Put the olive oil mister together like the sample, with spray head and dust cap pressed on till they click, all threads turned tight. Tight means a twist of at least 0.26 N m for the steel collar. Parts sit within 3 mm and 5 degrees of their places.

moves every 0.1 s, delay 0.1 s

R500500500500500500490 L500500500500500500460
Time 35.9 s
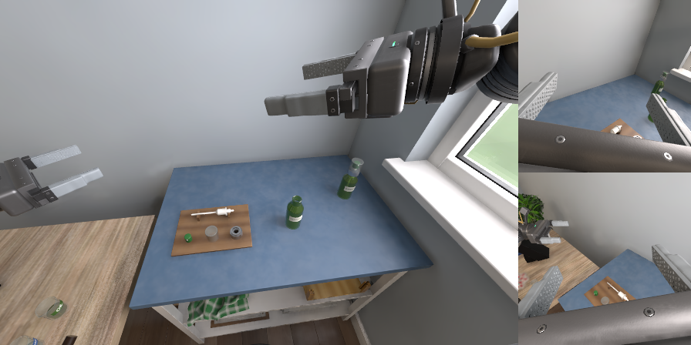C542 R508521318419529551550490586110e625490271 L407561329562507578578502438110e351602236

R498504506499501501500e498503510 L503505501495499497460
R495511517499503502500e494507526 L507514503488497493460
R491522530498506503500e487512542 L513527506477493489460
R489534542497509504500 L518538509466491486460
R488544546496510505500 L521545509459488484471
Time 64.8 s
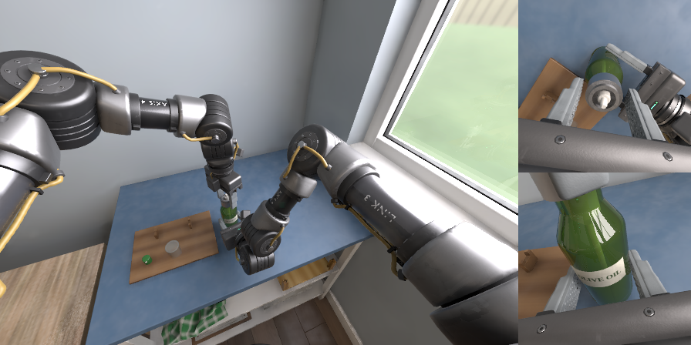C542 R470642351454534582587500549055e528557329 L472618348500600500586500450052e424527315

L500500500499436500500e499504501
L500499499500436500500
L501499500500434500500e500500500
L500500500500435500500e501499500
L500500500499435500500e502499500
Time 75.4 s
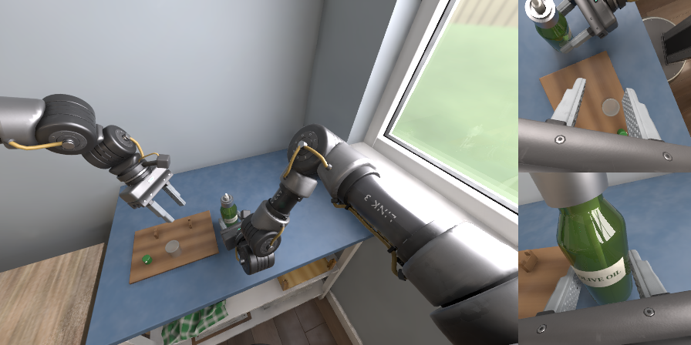C542 R470642351454534582587500549055e528557329 L438608325552585494488500401046e359529279

L459541480501466482500
L460544481503468483500
Re501501500 L462544483505470485500e471551425
L464543484506472486500
L470534487506478490500
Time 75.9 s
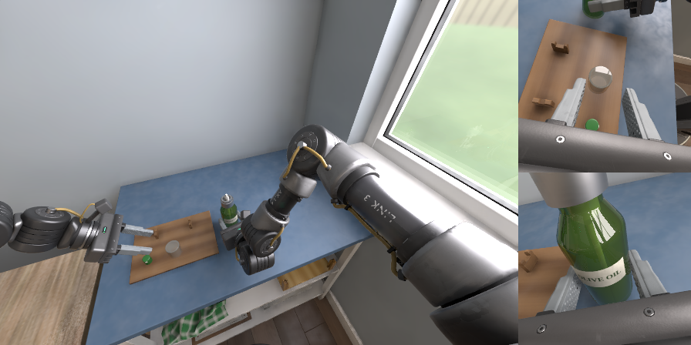C542 R470642351454534582587500549055e528557329 L418630316568566532543499410046e339556243

L478524491505484493500
L489512497503491496500
L497505499
hold
hold
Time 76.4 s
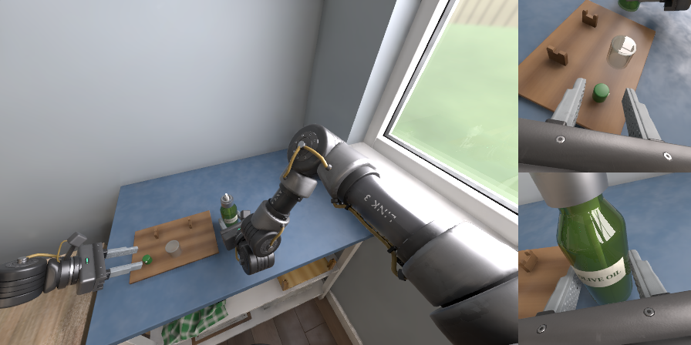C542 R470642351454534582587500549055e528557329 L410638313566557549560499420046e338560234

L504506503
L507512506
L508517507500501501500
L506516506
L504511503
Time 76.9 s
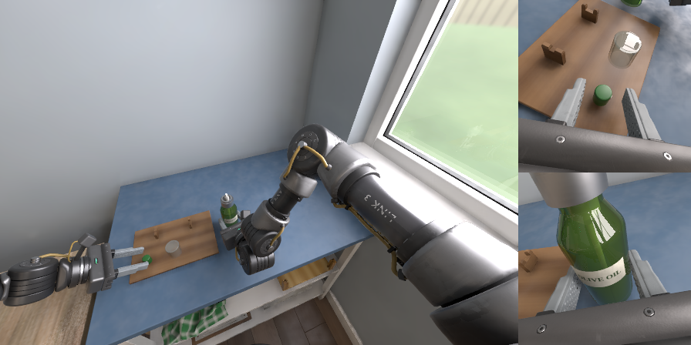C542 R470642351454534582587500549055e528557329 L413644315566558549559500420046e339563241

L502506501500500500460
L501501500500500500460
L501500500500500500460
L500500500500500500471
L500500500
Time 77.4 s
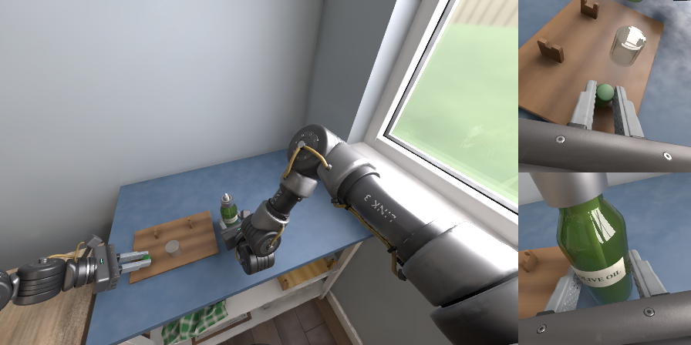C542 R470642351454534582587500549055e528557329 L413645315566558548559500419021e340564242

hold
L500498500
L500487500
L503473501
L511459506
L521450511500499500500
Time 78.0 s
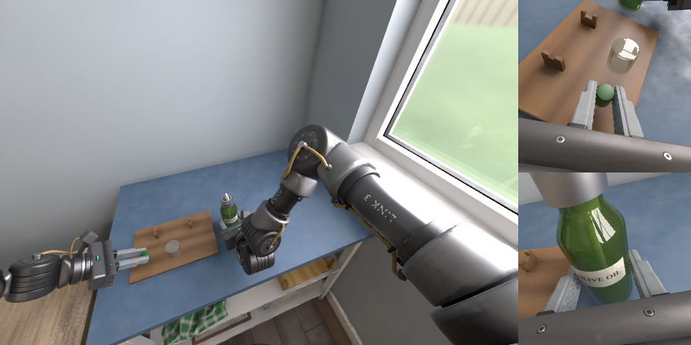C542 R471642351454534582587500549055e528557329 L415636316566558549560500420020e339560239

L532447518
L539450521500499500500
L543454524
L545457525500499500500e514479547
L549461527e520476556
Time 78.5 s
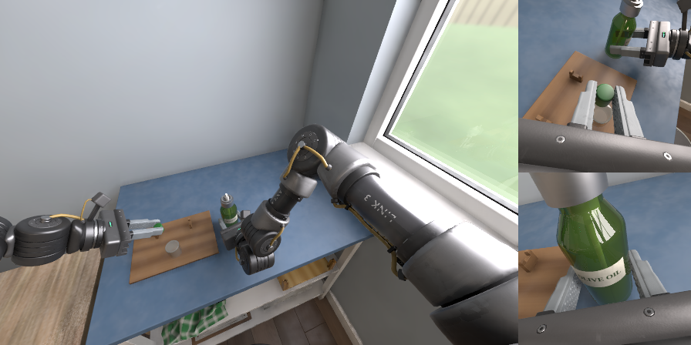C542 R470642351454534582587500549055e528557329 L433612327565558550561500421020e342553254

L552469529500499500500e525477559
L556479531e534483564
L557488532501498500500e541486564
L556495531
L553499529
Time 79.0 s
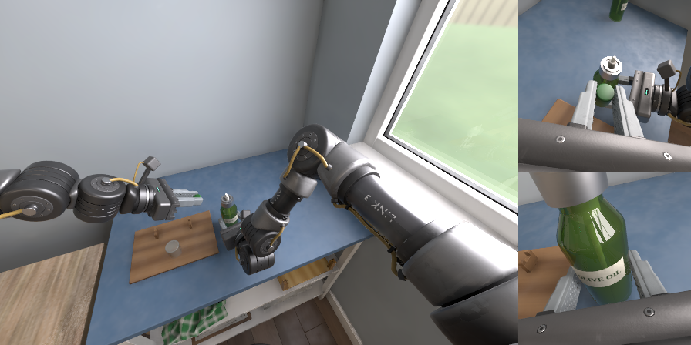C542 R470642351454534582587500549055e528557329 L460602342564558551563500422020e359544284

L542503523500499499500
L528505516
L513505508500499500500
hold
hold
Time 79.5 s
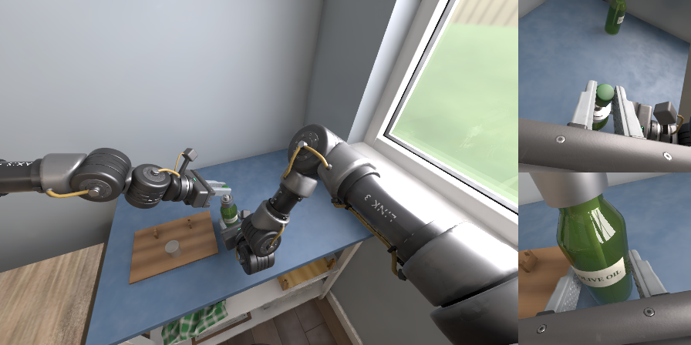C542 R470642351454534582587500549055e528557329 L473604349563557552563500423020e371545296

L500500499
hold
L500502500
L499506500
L499509500
L499510500
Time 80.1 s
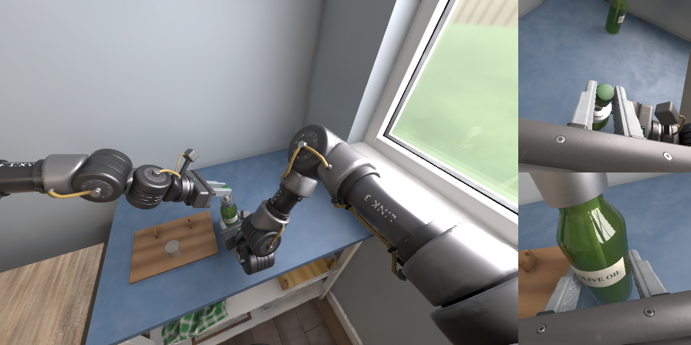C542 R470642351454534582587500549055e528557329 L473605349563558552563500423020e371547296

L500508500
hold
hold
hold
L500508499
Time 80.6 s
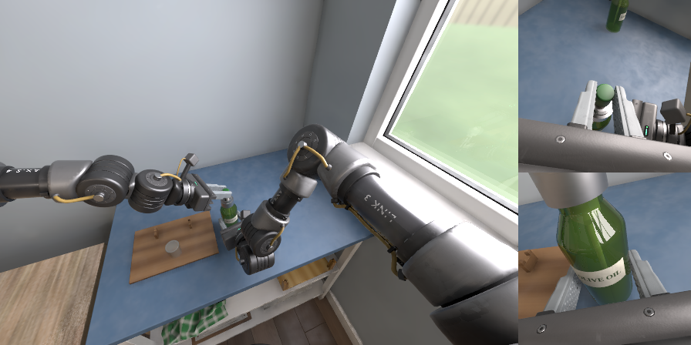C542 R470642351454534582587500549055e528557329 L473607349563557552564500423020e371548296

L499513499
L499517499e501507501
L499519498e502509503
L499517498e502507502
Le503505503
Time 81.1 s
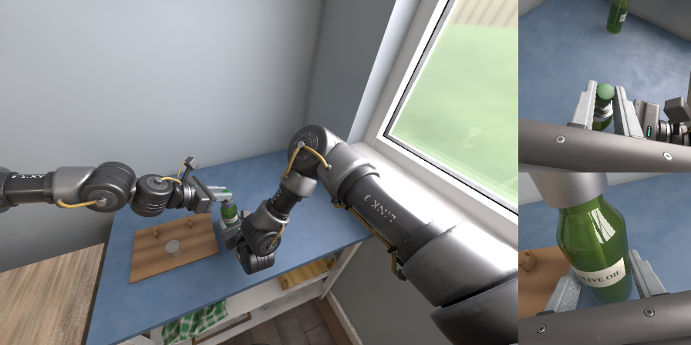C541 R470642352454534582587500549055e528557330 L473610350564555554564501423021e370552296

L499510499
L499505499
L500500499
L500497499
L500496499
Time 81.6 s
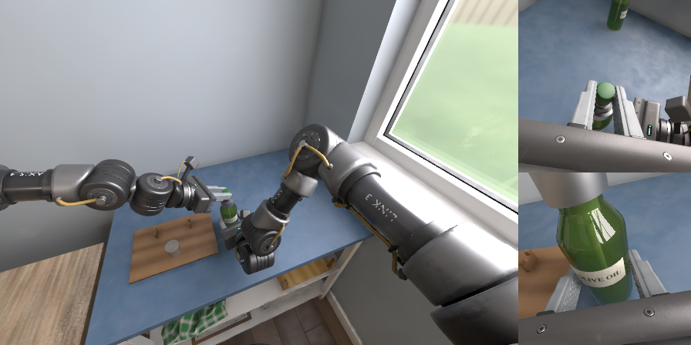C542 R470641351454534582587500549055e529557329 L473609349563557552564500423020e371549296

hold
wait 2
L500497500
L500500500500500500500
hold
hold
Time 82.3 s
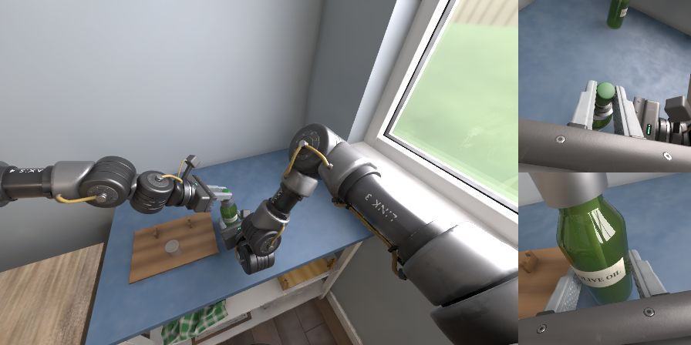C542 R470641351454534582587500549055e529557329 L473609349563558552563500423020e371548297

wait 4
R500500500
hold
L500499500500500500512
hold
hold
L500501499
L496496496
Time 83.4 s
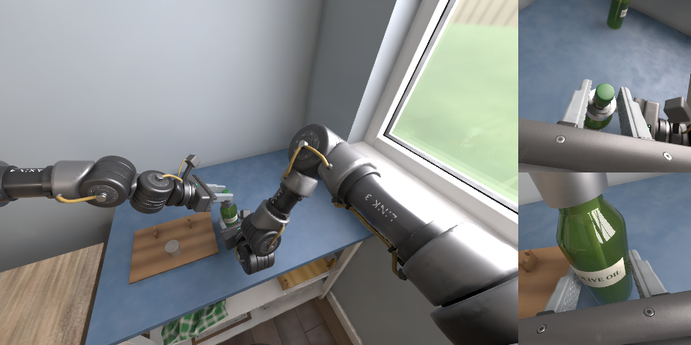C542 R470641351454534582587500549055e529557329 L473609350563558552563500423032e371548297

L488486489
L475482480501499499500
L461489472501498499500
L451503467500497500534
L447517466500497500500e459515447
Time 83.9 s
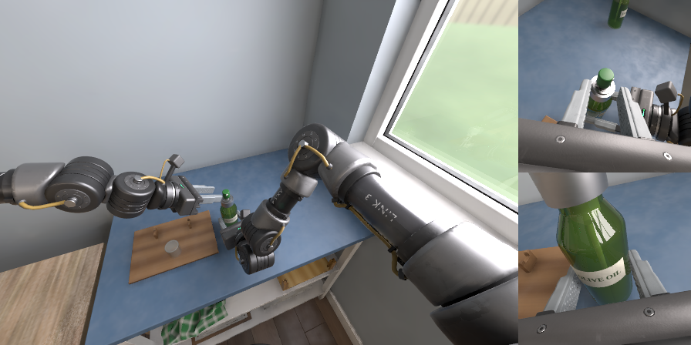C542 R470641351454534582587500549055e528557329 L461604341562557554565500424032e357547282

L450531467500497500500
L453540469500496500500
L457545471499497500500
L460547474499497500500
L466543478500497500500
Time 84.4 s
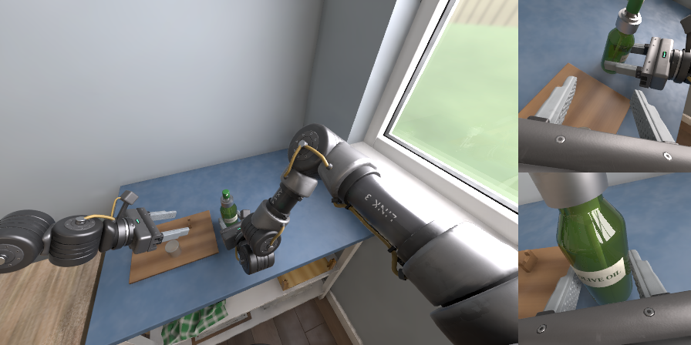C542 R470641351454534582587500549055e529557329 L438621325559557557569500428066e343561256

L475533483
L484521489
L493509496
hold
hold
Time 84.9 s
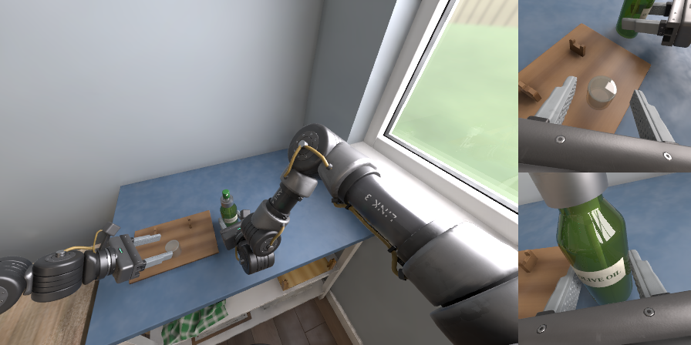C542 R470641351454534582587500549055e529557329 L428634319558557558571500429066e341565247

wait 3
L501499500
hold
L501499500
hold
hold
L505508504e503504510
L509517508e506507520
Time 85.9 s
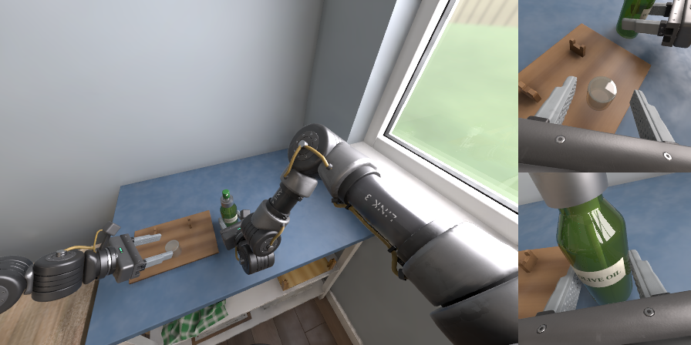C542 R470641351454534582587500549055e529557330 L429634320558557558571500429066e341565249

L510522509
L507521508
L504514504
L502507501500499500460
L500502500500499500460
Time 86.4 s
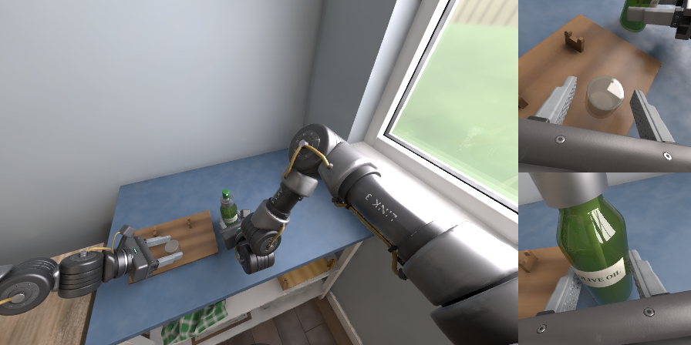C542 R470641351454534582587500549055e529557329 L432642323558557558571500430066e344570256

L500501499500500500460
L500500500500500500460
L500500500500500501460
hold
L500498500500500500500
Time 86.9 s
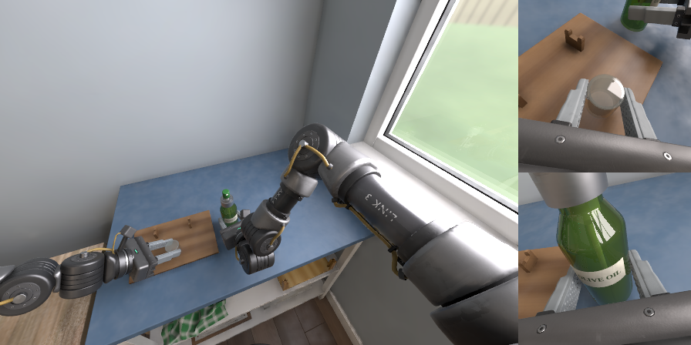C542 R470641351454534582587500549055e529557330 L432642323557558558571500430040e344570256

L501487500
L502473501
L508458504
L515448509500501500500
L523443514500502500500e504467521
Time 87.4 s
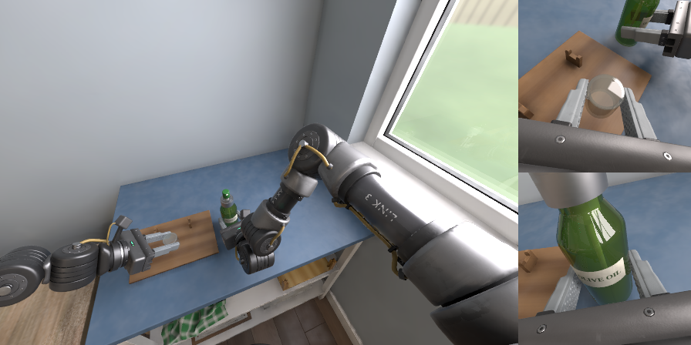C542 R470641351454534582587500549055e529557330 L435628325558557558571500430040e343563256

L528443518500503500500
L533446521
L537449523500502500500
L542457527500503500500
L546467530500504500500e537469550
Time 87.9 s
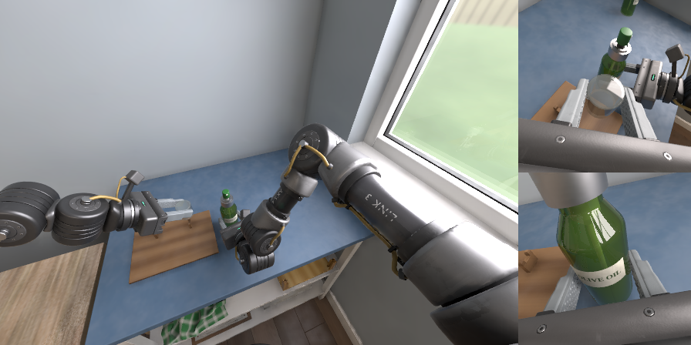C542 R470641351454534582587500549055e529557330 L451602336560557556568500427040e352545275

L550481532500504500500e541477550
L549493531500503500500
L540503525500502500500
L527506517501502500500
L512505508
